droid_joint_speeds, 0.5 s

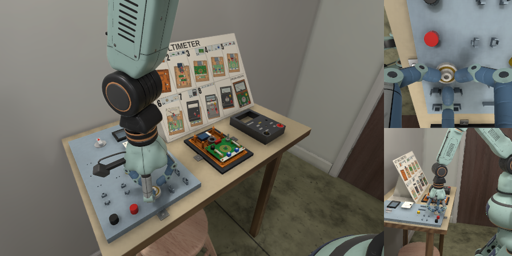R joints -26 35 120 -10 20 58, 362 183 16, 0 -1 -100, 92 -39 1, 22, tips 0 -19 133, 16 9 132, -17 10 132. Torso joints 290. Camera 33 255 399, 73 -40 -55, -49 -87 -1

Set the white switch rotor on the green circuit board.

[0.00, 0.01, 0.01, -0.01, -0.02, 0.01, 0.91, 0.000, 0.007, -0.003, -0.009, -0.004, -0.005, 0.012, -0.007, -0.006, 0.000]
